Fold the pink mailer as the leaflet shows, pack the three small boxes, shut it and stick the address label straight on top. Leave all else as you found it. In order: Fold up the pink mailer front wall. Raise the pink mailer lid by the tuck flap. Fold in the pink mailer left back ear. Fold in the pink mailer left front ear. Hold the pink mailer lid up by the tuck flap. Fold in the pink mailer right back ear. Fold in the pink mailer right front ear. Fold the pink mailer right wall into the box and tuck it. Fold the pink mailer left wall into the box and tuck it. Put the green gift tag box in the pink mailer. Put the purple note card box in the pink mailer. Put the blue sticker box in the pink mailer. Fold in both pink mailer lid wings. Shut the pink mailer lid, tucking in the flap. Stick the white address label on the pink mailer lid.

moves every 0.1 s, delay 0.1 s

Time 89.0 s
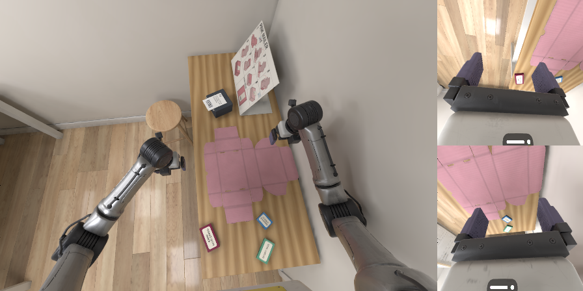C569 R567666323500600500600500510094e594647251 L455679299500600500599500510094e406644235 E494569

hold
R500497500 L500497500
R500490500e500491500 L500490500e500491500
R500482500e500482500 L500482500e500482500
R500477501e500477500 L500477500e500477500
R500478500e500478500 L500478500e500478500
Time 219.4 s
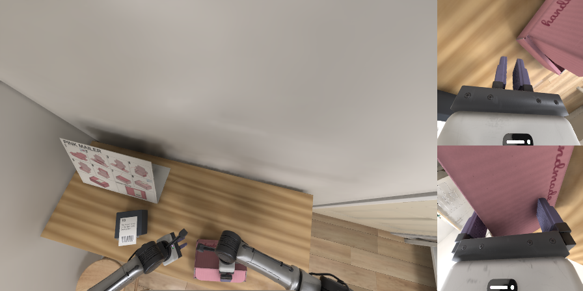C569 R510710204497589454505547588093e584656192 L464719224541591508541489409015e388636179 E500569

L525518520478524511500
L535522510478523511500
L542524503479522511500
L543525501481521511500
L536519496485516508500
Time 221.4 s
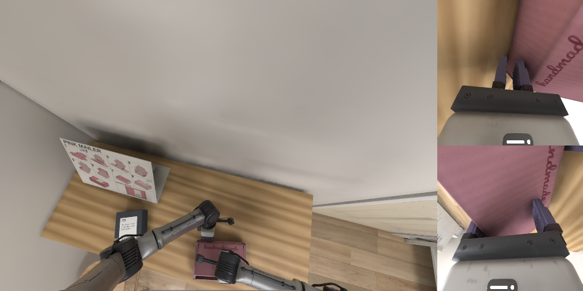C569 R509716201499599485506515599078e587654186 L491736225497582443495443418015e430657218 E500569

R501515496519500499500
R501513496516500499500
R501511498512500499500 L500500500
R501507498508500499500
R501504499
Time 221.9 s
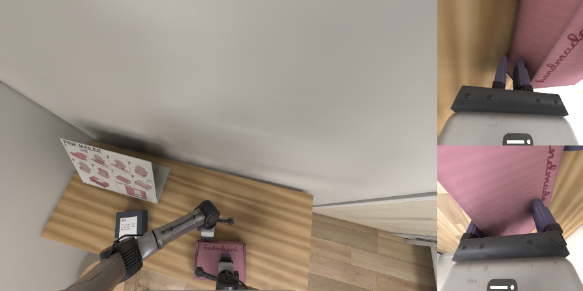C569 R509723199501598518506482598079e586653180 L491736226497582443495443418015e430657218 E500569

R500502500501500500500
R500501500
hold
R500501499498500500515 L500500502500500500540
R500499496491500500500 L499496511
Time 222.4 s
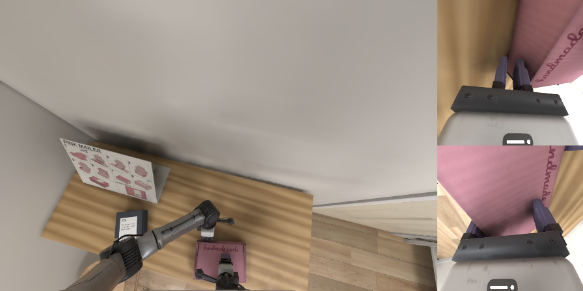C569 R509724199501598522506478597079e586652179 L491736226497582443495443418015e430657218 E500569

R500497492485500501500 L496491520
R500498490487500501500 L485483524
R500501489493500500500 L474476519501500500500
R499504492496500500500 L464471512507500501500
R499506494496500500500 L459469506514499501500
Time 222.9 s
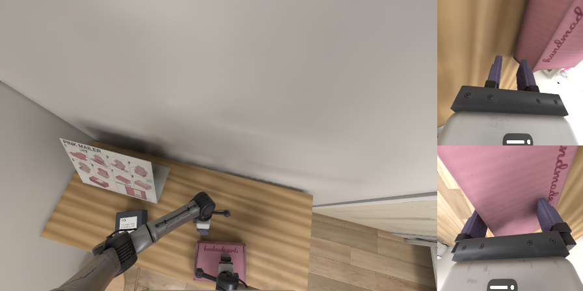C569 R509722196500600507506493600094e586652179 L485729235497582444495443418035e424655222 E500569

R499507496495500500500 L455471497523499501500
R500508497495500500500 L454473491530499501500
R500508498 L454473488533498501500
R500508499498500500500 L454474488534498501500e445464457
R500506499 L454477486536498501500e451460455
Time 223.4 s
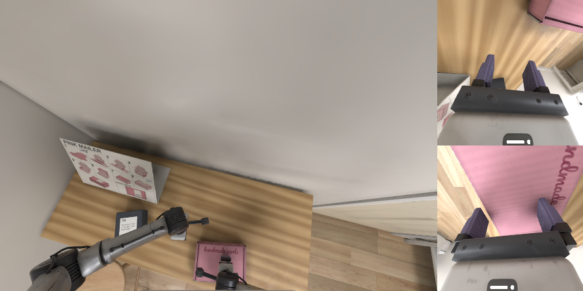C569 R509726194500600501506499600094e585653180 L461713234496599485498484401055e392643209 E500569

R500502499 L454481484537499501500e457457456
R502491501 L455487482535499501500
R505477504498500501500 L458492479533499501500
R513470514499500503500 L461499476532499501500
R522472526500500505500 L463505474531499501500e494483474
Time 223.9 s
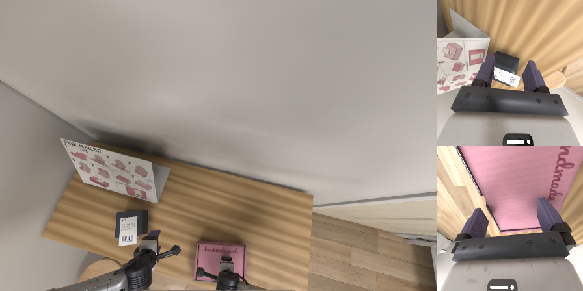C569 R510722195499600500506500600094e587652180 L437705226493588547500547412055e372623187 E500569

R528473534501500506500 L463509471531499501500e501493480
R530473537501500507500 L461511470532499501500e509503479
R530473537500500508500 L461513469533499501500e518512479
R530474536500500507500 L463514473532499501500
R525479530501500505500 L469517482530499500500
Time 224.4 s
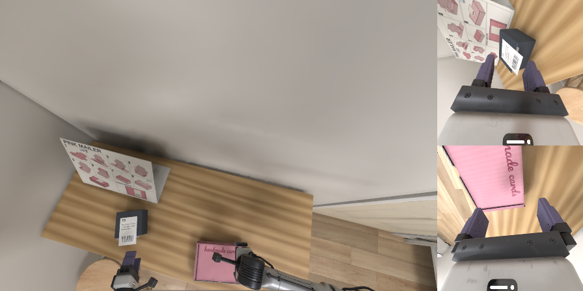C569 R524706211488599500506501600094e607646188 L416709210491547588500588453055e374620175 E500569

R513489516501500503500 L475523494526499500500
L484527508521498501500
L491528518516498501500
L497524519511499500500
L499513512505499500500
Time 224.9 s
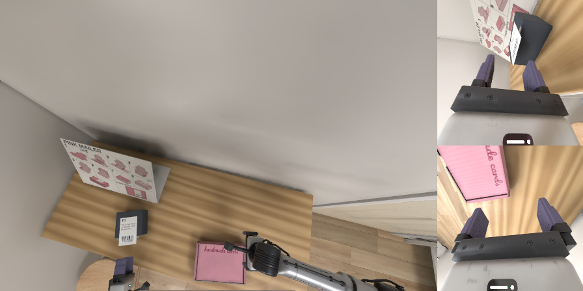C569 R530701219483599501506500600094e615642192 L404721209490505599500600495055e395639174 E500569

hold
hold
hold
hold
R502505496500500499460 L499500512500500500460
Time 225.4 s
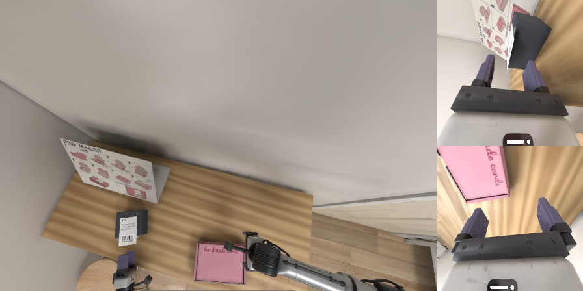C569 R530701219483599501506500600094e615642192 L404725212490500599500600500055e401644176 E500569

R505510492500500498460 L498500524500500500460
R506512491500500498460 L497500531500500500460
R505511491500501498500 L498500527500500500460
R503507494499501499460 L499500516500500500460
R500502498500500500460 L499500505500500500467
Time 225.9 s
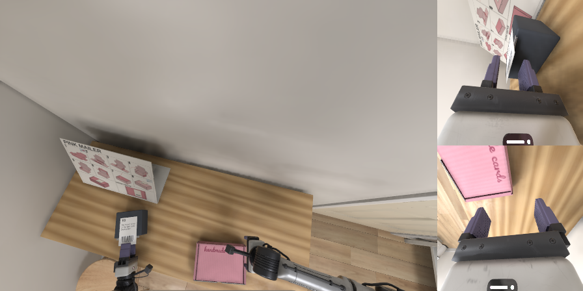C569 R533706216486599501506500600080e615641190 L403725223490500599500600500033e398644181 E500569

R500500500500500500460
R500499499500500500468
hold
R500500500 L500498500
L500486500
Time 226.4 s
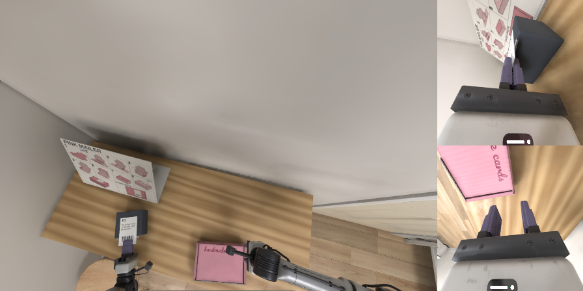C569 R533706215486599501507500600035e615641190 L403725224490500599500600500000e398644181 E500569

L501472500
L504466498
L511468496499500500500
L527477491498501500500
L541486486496503500500
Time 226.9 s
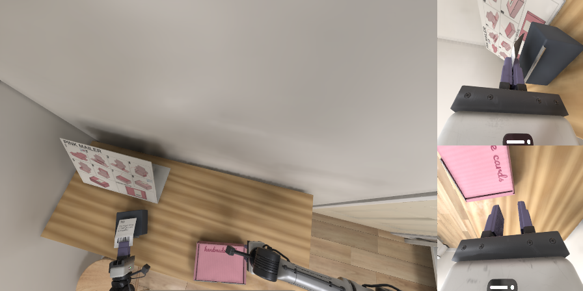C569 R533706215486599501507500600030e615641190 L405712224489501599500600499000e385633178 E500569

L550494483495503500500
L551496483496503500500
L551498483496503500500
L550498483495503500500
L550498483495503500500
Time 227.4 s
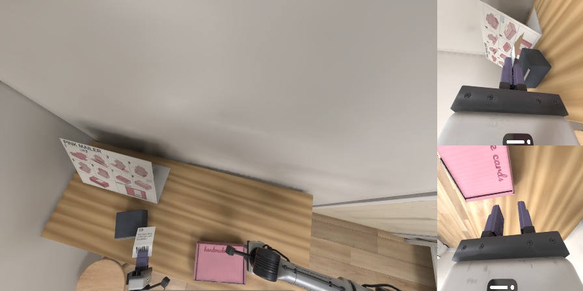C569 R533706215486599501507500600030e615641190 L430707215494509599500600491000e389634172 E500569

L550498483495504500500
L550498483495504499500
L549498484495503499500e523510491
L550498483494503500500e525510491
L551498483495503500500
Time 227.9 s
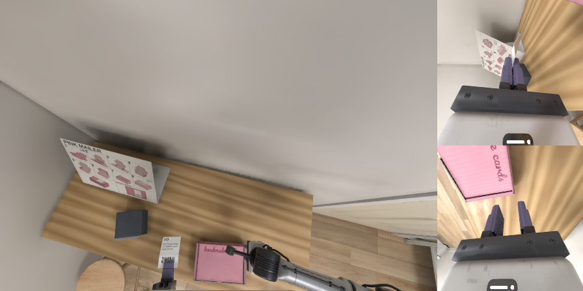C569 R533706215486599501507500600030e615641190 L457706206500519598500598481000e401639165 E500569

L550498483495503500500
L550499483495503500500
L550500485495503500500
L549501489496502500500
L546503493497501500500
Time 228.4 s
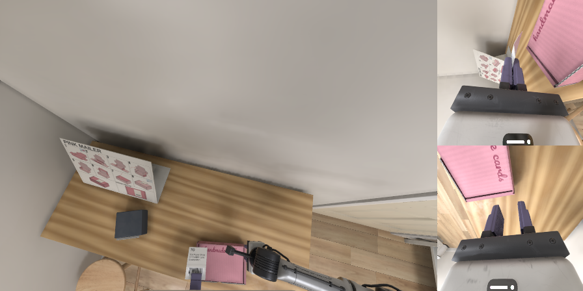C569 R533706215486599501507500600030e615641190 L484706197505528596498596472000e418643159 E500569

L541505497
L539506501499501500500
L536507502
L523505502
hold
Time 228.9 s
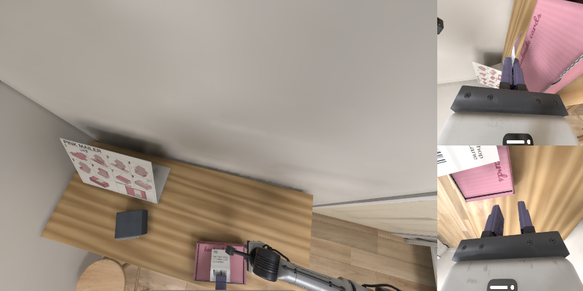C569 R533706215486599501507500600030e615641190 L507708195506531595498595469000e438647159 E500569

hold
hold
R488506496500500497500 L502509499
R474511492500500495500 L504518497
R467513490499500495500 L501521496499500500500
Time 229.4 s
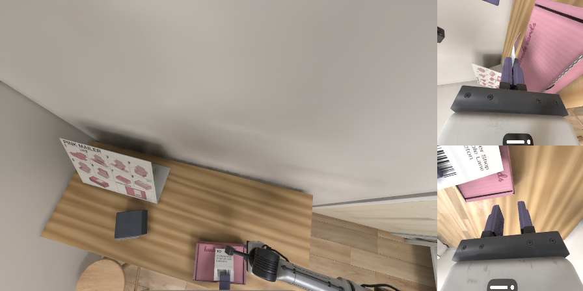C569 R531707215488599501507500600030e612643189 L509710195506531595498595469000e441648160 E500569

R469513491499500495500 L501520495498501500500
R470514491500500494500 L500518494495501500500
R470514491500500495500e465515500 L500515495491500500500
R476519491500500496500 L499511497489500501500
R484523494500500497500 L500508499489500501500
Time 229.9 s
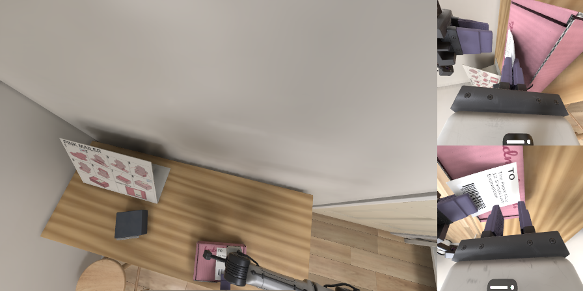C569 R514715209497600500507500600030e593652188 L510720192507538592497593462000e447649161 E500569

R492523495 L500506500488500501500
R498520497 L501504500489500500500
R501515500 L501501501493500500500
R500510501 L500500500
hold
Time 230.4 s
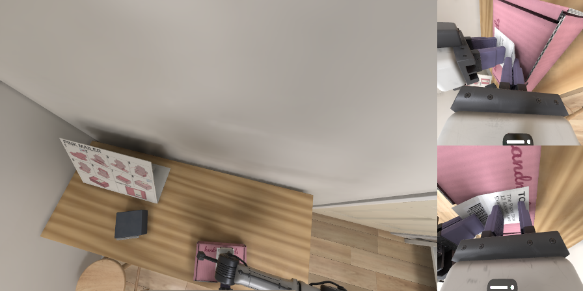C569 R510725207500600500507500600030e585655188 L510723192506554584496584446000e443647159 E500569

R500505500
hold
hold
L500499500500500500510
L500499500500500500509
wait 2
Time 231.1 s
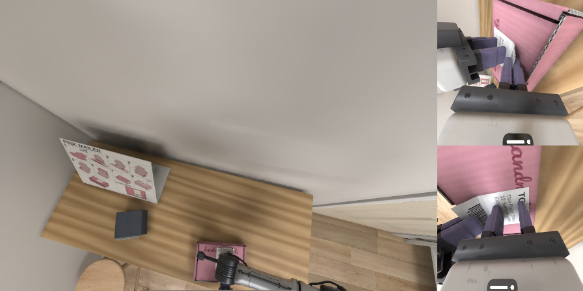C569 R510725207500600500507500600030e585655188 L510723192506555584497584445006e443647159 E500569

hold
hold
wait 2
L499500495
L498498486
L492494478
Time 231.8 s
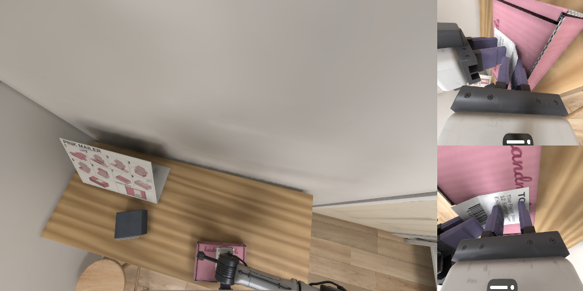C569 R510725207500600500507500600030e585655188 L510723192506555584497584446009e443647159 E500569

L483490475
R500501497 L472486473
R499492492 L464483473
R499489483 L458481475500499499500
R499493476 L456480479499497497500
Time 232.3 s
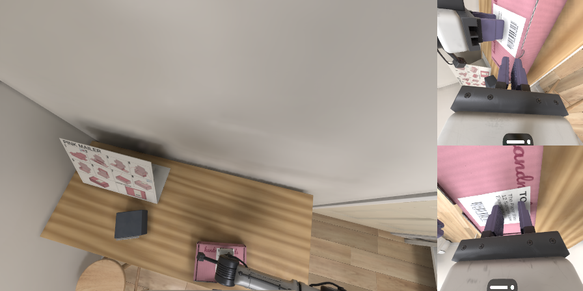C569 R509724206500600500507500600030e586654187 L499717179506555583496584445009e432642152 E500569

R499501477 L453481488496494494500
R499507484 L451483499494491489500
R499510494 L450485509492488486500
R499510499 L450486513491486485500
R500508500 L451486514491486484500e449478516
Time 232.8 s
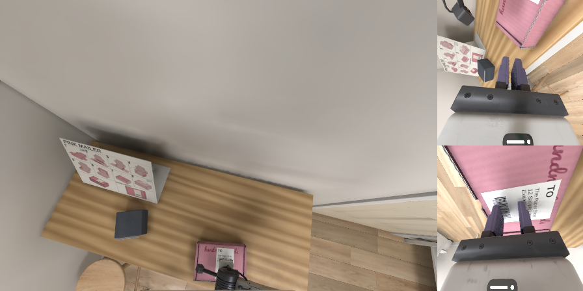C569 R509725197500600500507500600030e585653182 L473707174504562579516577439009e406631149 E500569

L451486514491486483500
L462489511493489487500
L482495505
hold
hold
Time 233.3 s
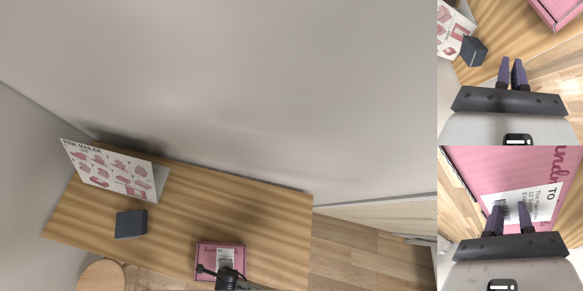C569 R509726197500600501507499600029e585653182 L453701180505571570546561435009e385620157 E500569

hold
R504483499499501500530 L495493505495498499540
R509462498499502500500 L490486510490496498540
R522457495499505500500 L488482512488495497540
R537466491499509500500 L490484511489496497540
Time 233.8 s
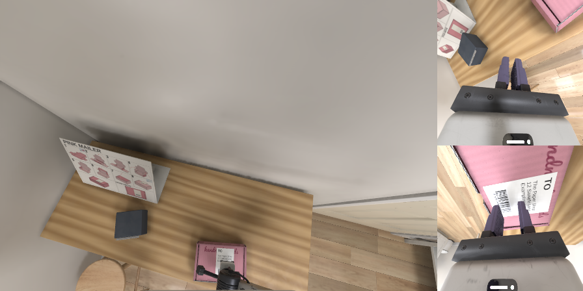C569 R510718196500600500508500600030e588652180 L451698183504576565549556433010e381618158 E500569

R547472488500511500500 L495490507494498498540
R549474488500511499500e547471489 L499497502498499499500
R549475488500511499500e547468492
R548476489500512500500
R548477489500512500500
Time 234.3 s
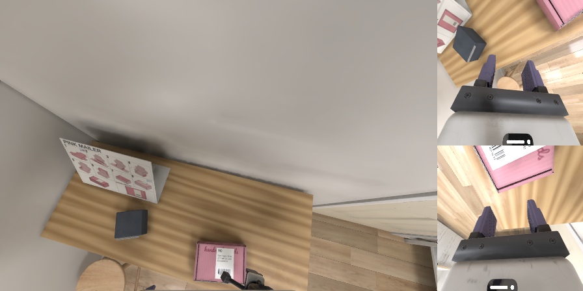C569 R533702191500600500526500596059e612638173 L448693186504582557553546429055e376614161 E500569

R545478489500510500500
R528486494500506500500
R509496498
hold
hold
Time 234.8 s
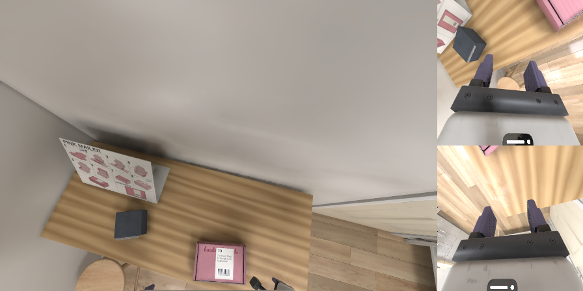C569 R551693186499600500540500592059e628623172 L448694186504582557553547429059e376614161 E500569

hold
hold
R500500500
hold
hold
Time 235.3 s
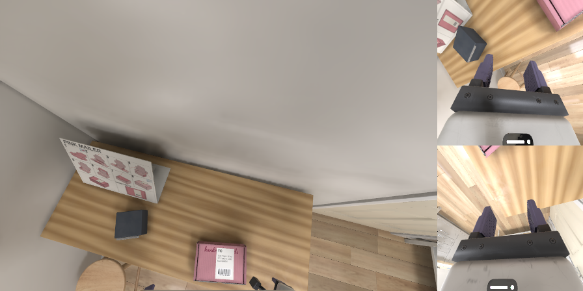C569 R551694186500600500540500592059e628623172 L448694186504582557553547429059e376614161 E500569

hold
hold
hold
hold
hold
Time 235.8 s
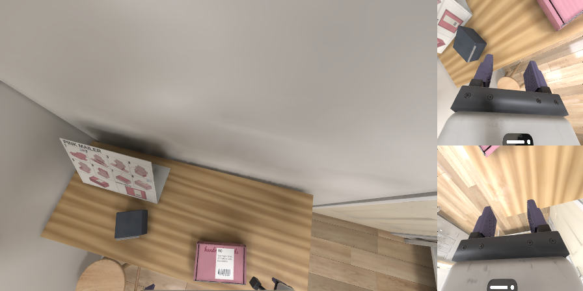C569 R551694186500600500540500592059e628623172 L448694186504582557553547429059e376614161 E500569

done
